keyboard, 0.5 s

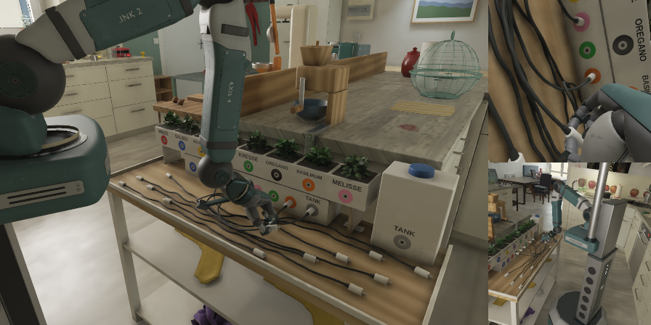R 64 466 656, 41 87 -28, 47 6 88, 0, tips 14 37 104, 19 59 108, 6 44 64. Base. Camera 504, 0 39 92, 100 1 0

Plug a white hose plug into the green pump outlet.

> d1 r35 w32 k10 q15 j1 middle 0 1 -1
